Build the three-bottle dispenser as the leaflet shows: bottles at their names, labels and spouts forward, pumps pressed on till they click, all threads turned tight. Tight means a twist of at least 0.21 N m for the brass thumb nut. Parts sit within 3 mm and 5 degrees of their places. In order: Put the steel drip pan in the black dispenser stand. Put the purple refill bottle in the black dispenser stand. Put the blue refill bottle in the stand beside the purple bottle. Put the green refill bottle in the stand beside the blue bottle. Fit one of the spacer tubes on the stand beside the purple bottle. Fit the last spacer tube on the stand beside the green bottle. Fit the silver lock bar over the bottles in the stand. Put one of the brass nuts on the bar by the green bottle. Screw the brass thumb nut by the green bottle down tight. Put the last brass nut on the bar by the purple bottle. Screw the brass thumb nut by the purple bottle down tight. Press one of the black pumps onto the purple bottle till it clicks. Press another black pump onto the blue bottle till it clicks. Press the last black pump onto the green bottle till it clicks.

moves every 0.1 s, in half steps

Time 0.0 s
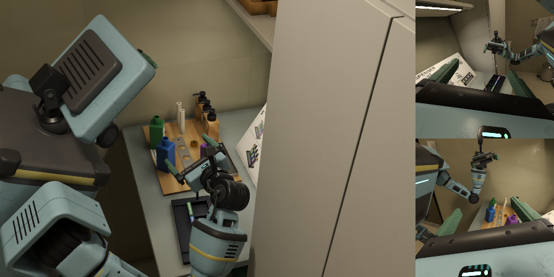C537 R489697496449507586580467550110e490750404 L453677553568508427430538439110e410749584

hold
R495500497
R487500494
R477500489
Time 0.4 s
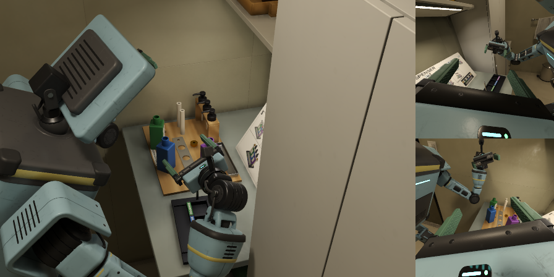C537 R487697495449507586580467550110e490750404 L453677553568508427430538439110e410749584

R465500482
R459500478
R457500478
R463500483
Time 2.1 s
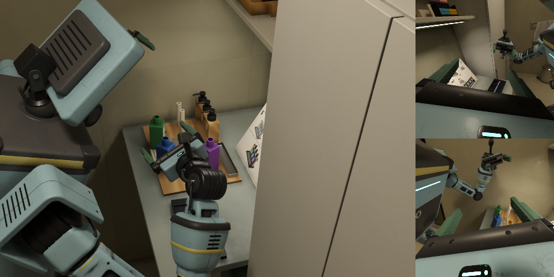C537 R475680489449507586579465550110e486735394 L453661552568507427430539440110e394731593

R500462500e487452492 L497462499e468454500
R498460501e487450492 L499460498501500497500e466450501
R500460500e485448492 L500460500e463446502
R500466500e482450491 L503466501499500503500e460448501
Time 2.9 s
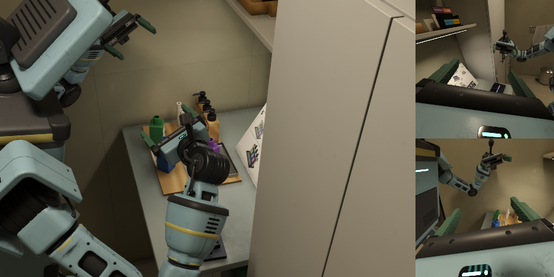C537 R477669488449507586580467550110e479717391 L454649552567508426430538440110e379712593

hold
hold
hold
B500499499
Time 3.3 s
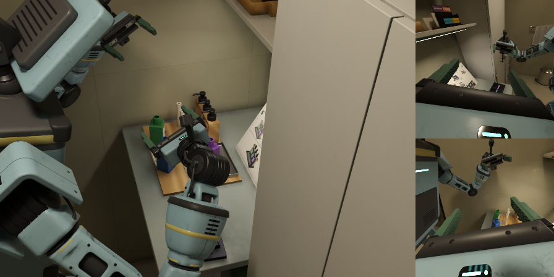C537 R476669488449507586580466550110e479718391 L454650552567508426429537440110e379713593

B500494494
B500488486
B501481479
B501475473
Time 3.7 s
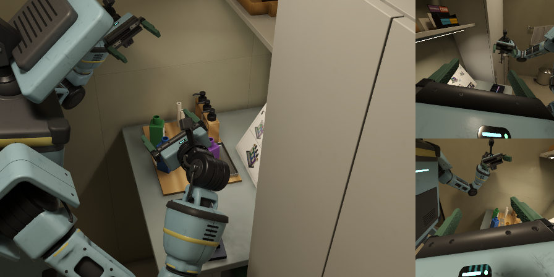C537 R478669482453508588582466547110e478718383 L458650547565507424428538442110e386712589

B500470469
B500467466
B500466464
B500466464
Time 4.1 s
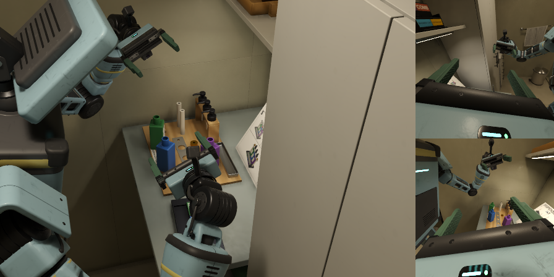C537 R486669459462507592586466538110e475717361 L472650525556508418422538450110e404712576

B500468466
B500471468
B500474472
B500479478
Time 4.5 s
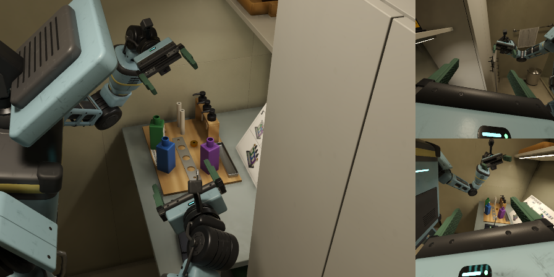C537 R490669436471507596589466529110e470717340 L483649504548508413417538458110e421712561

B500485484
B500492490
hold
hold
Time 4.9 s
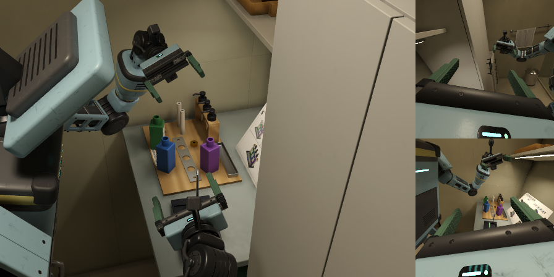C537 R491669429474507596590466526110e468717334 L487649496545508411416538461110e426712556

hold
hold
hold
hold
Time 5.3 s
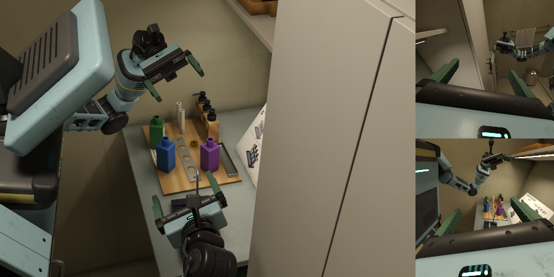C537 R491669429474507596590466527110e468717334 L486649497545508411416538461110e425712556

L502502499501500502500
L505506496502498506500
L508512493506496511500
L511518490507494515500
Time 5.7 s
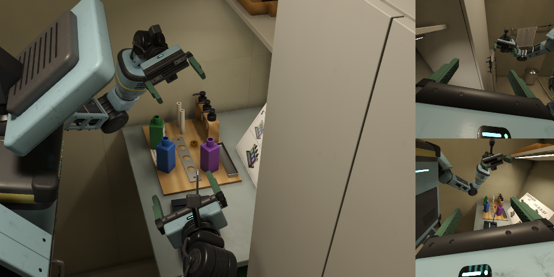C537 R491669429474507596590466527110e468717334 L487651496546512412415535460110e426711557

L515524489508492518500
L519532487512490523500e496472520
L522538491513486527500e494464525
L523544494512482530500e492464526
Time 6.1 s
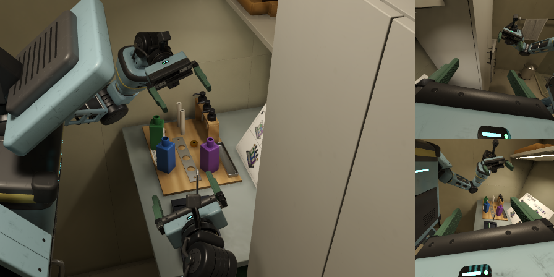C537 R491669429474507596590466527110e468717334 L492658494550527417413523456110e425705561

L525552500513478532500e490462527
L524558509515474533500e488456527
L523562520516470535500e484452528
L525568530516464535500e480452528
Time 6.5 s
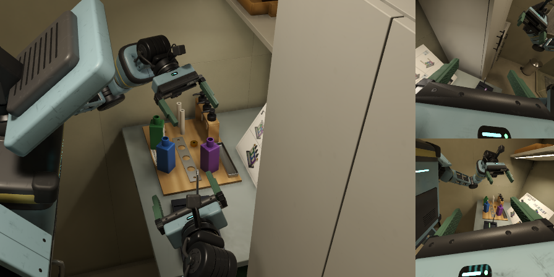C537 R491669429474507596590466527110e468718334 L497670495555548432420507441110e422696567

L522570541515460533500e475452527
L517570551513456532500e471452527
L511572566512450530500e466454526
L507570578513448525500e461454523
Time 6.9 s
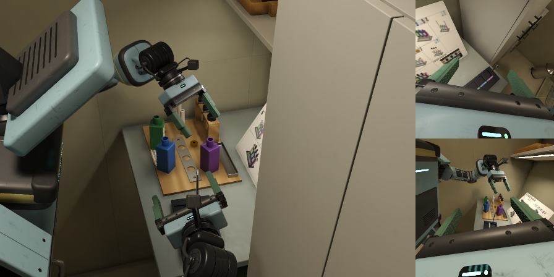C537 R491669429474507596590466527110e468717334 L501684505559566454440498420110e416685573

L501568586509446522500e459456522
L493562593508444518500e456458519
L485562600508442516500e454464515
L479550602506442513500e452464514
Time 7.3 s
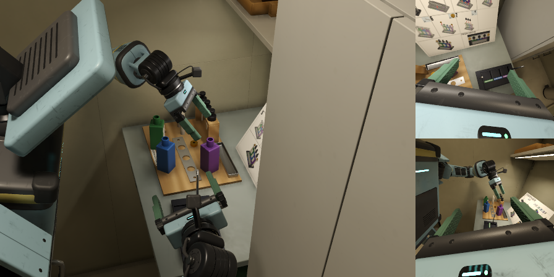C537 R491669429474507596590466527110e468717334 L500700527560579489483498401110e406676577

L472552600503444509500e451470510
L465546598504448505500e448476509
L461540593503450503500e451478506
L459538585501452502500e458484501
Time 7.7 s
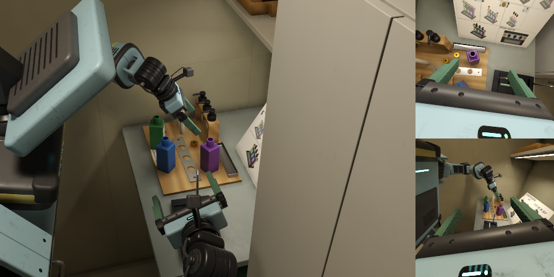C537 R491669429474507596590467527110e468718334 L492711549555582515524501403110e395671579

L459530579502456499500e456486502
L456534569502460499500e460490501
L459526560501464497500
L462520551499470498500
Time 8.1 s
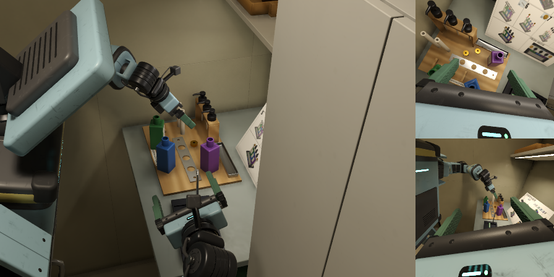C537 R491669429474507596590466527110e468717334 L483717565549581532553501415110e386668579

L467522540500476500500
L473516532499480498500
L480510523499486498500
L487506513499492498500
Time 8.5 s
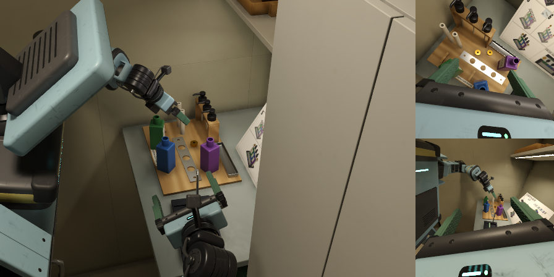C537 R491669429474507596590466527110e468717334 L476721572545581539565500424110e381667579

L494502506502496499500
hold
hold
L508500497499508503475
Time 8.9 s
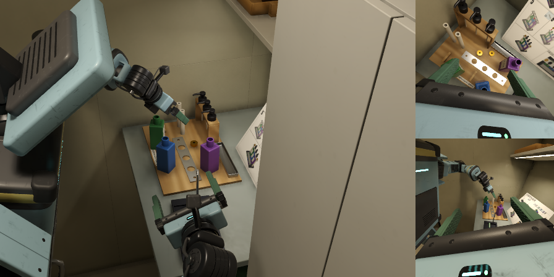C537 R491669429474507596590466527110e468717334 L476721573544580540567500426110e380667579

L515502499497520503460
L527500499496534506460
L535500499495548510460
L543502496496560512460
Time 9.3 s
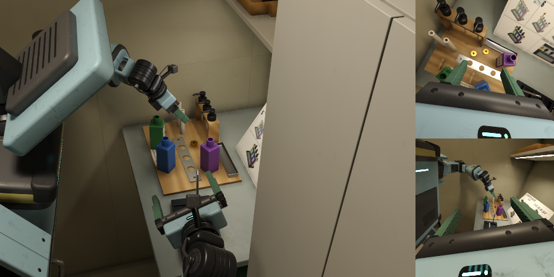C537 R491669429474507596590466527110e468717334 L481722573548584526546501411067e381667579

L547502497496568512462
L547502497498570513500
L546500499501570515481
L546500499503572514500
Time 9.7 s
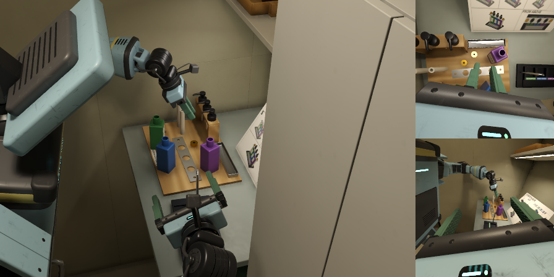C537 R491669429474507596590466527110e468717334 L491722572545589499496501400020e390669579

L546502499505574515500
L545502502507576515500
L543500503509576514500e594506484
L544500504510574511500e597500476
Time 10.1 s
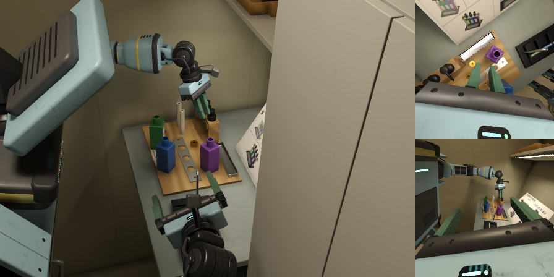C537 R491669429474507596590466527110e468717334 L501723573528594480443500418020e409672577

L544502506512572511500
L540510508513568508500
L536526507513560508500
L528544508510546505500
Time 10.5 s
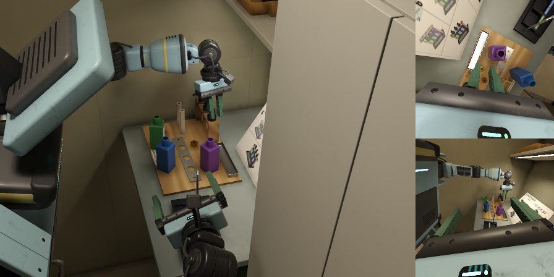C537 R491669429474507596590466527110e467717334 L510725574510597478410500457020e430673569

L519566506508532504500
L509588503504516501500
L504602501502506499500
L501600502
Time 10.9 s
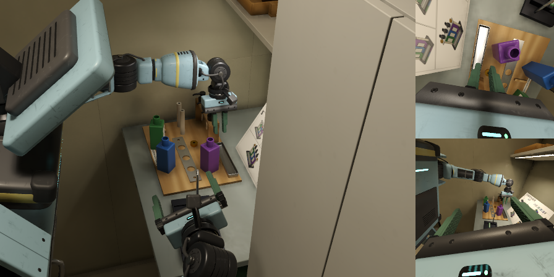C537 R491669429474507596590466527110e467717334 L513743574505598480404499471020e437680563

L502588499
L502564499
L500542500
L501520502
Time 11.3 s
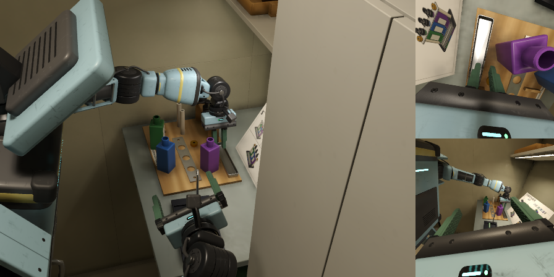C537 R491669429474507596590466527110e467717334 L513758574505598480404499471020e440687560

L500508500
hold
hold
hold
L500508500500500500495
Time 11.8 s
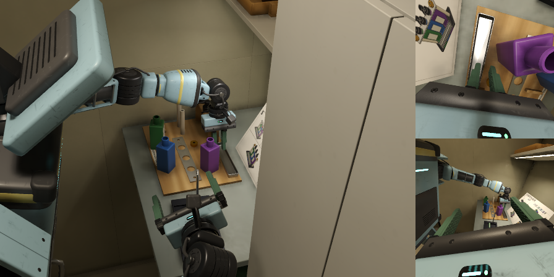C537 R491669429474507596590466527110e467717334 L513759574505598480404499471020e440687559

L500516500
L500524500
L501528502
L500526500
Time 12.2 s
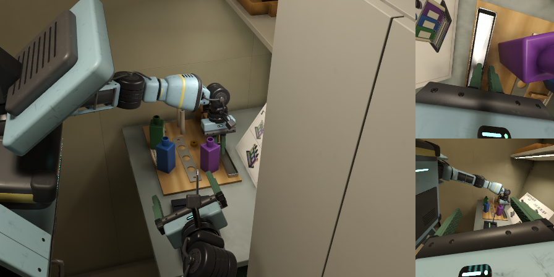C537 R491669429474507596590466527110e467717334 L513765575505598480404499471015e441689557

L500518500
L501510502
L500506500
hold
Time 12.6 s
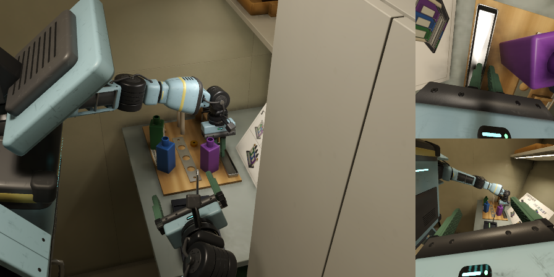C537 R491669429474507596590466527110e467717334 L513767575505598480404499471015e442691556

L500502500
L500502500500498500485
L500500500
hold
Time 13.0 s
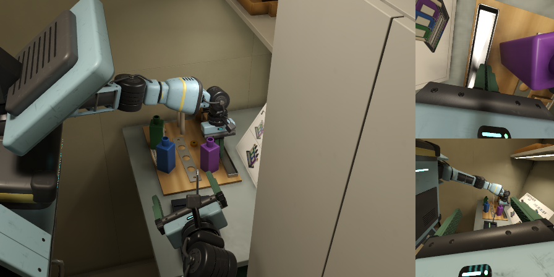C537 R491669429474507596590466527110e467717334 L513767575505598480404499470002e442691556

hold
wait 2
L500490500
L499478498
L498458494
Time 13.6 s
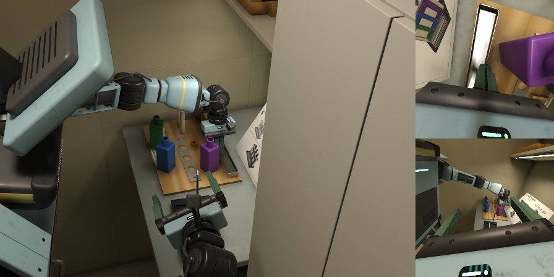C537 R491669429474507596590466527110e467717334 L513765574506598480404499471002e441690557

L494438489500502500500
L492416482
L487402475
L486392471498502501500
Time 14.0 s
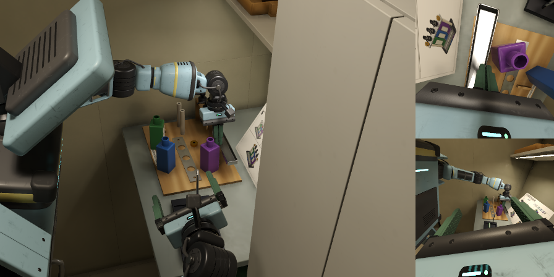C537 R491669429474507596590466527110e467717334 L511747571506598481404500471002e434682565

L485392467
L484400459498502501500
L479414450e477464518
L474436435500502500500
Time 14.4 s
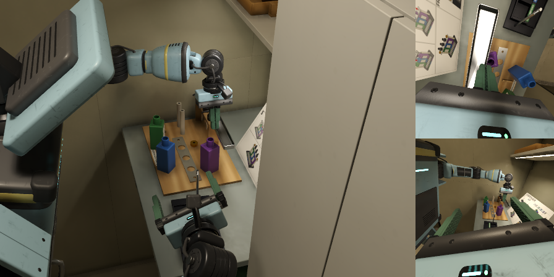C537 R491669429474507596590466527110e468717334 L508726562505598480404500473002e428674570

L467460420
L462480405498502501500
L459492396498502501500
L458500392498502501500
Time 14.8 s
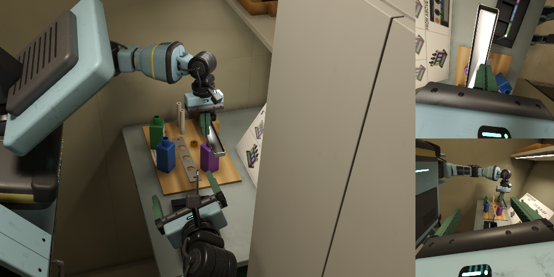C537 R491669429474507596590466527110e468717334 L500720542505598480403500474002e423672572

L458502392498502501500
L458502392498504501500
L458506394e515500493
L464520404
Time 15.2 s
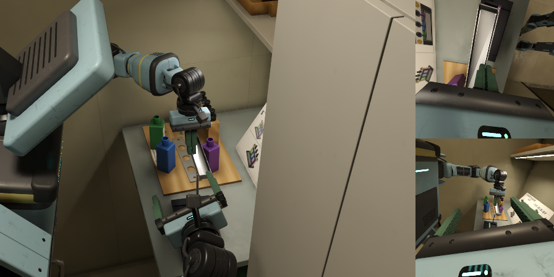C537 R491669429474507596590466527110e468717334 L490721518505598480403500476002e424673572

L469538418498502501500
L474566435
L481586449500502500500
L487598460499502498500
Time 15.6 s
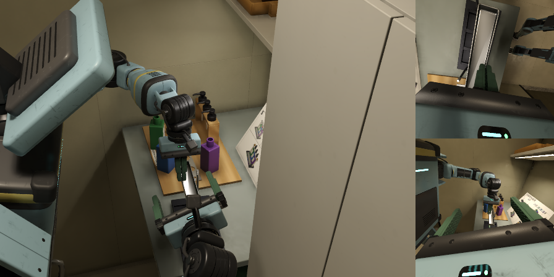C537 R491669429474507596590466527110e468717334 L484734503504598480403499477002e428679569

L489604466
L488596470500502500500e510540486
L490580476e510532486
L494558483e507524489
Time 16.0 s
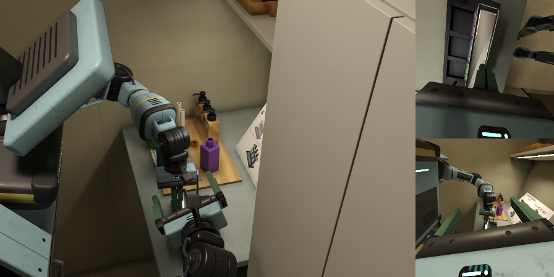C537 R491669429474507596590466527110e468717334 L482755496504598480402499478002e431688565

L496536489
L496518495
hold
hold
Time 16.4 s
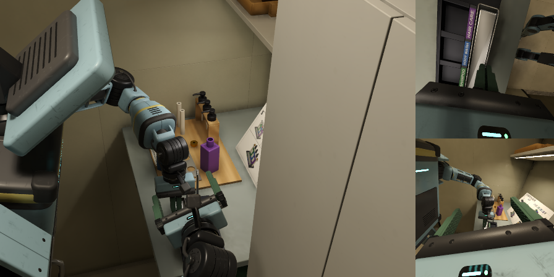C537 R491669429474507596590466527110e468717334 L481760495504598480402500478002e431691564

hold
hold
hold
L501498502
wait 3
L502500499
L502502499497502499500
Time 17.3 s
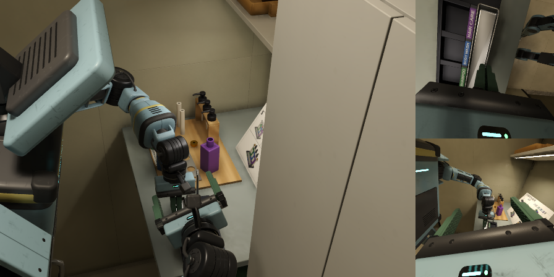C537 R491669429474507596590466527110e468717334 L481760495504598480402500478002e431690564

L502506499
L502510499
L502512499
L502510499
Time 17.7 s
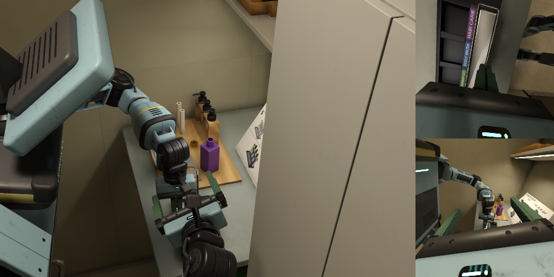C537 R491669429474507596590466527110e468717334 L482762495504598479402500479002e431691564

L500510500
L500510500
L500510500
L500510500
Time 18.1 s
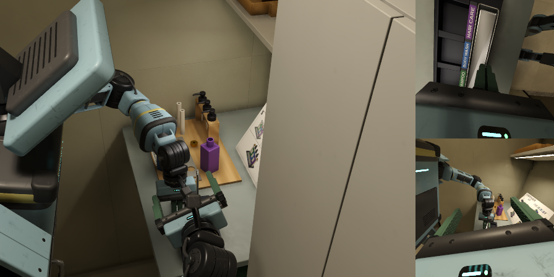C537 R491669429474507596590466527110e468717334 L482764495504598479402500479002e431693563

L500512500
L500510500
hold
hold
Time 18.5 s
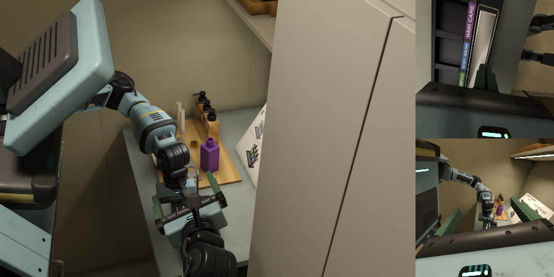C537 R491669429474507596590466527110e468717334 L482766495504598479402500479002e431693563

L501500502500500500511
hold
hold
hold
hold
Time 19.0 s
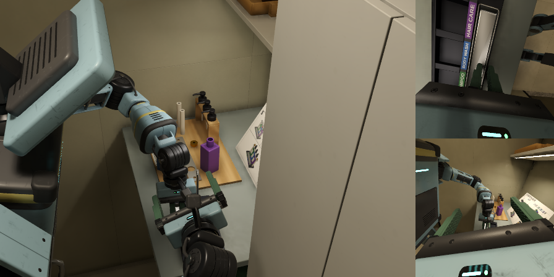C537 R491669429474507596590466527110e468717334 L482766495504598479402500479013e431693563

L500494500
L500486500500500500509
L501470502500498500500
L501454504498496501522
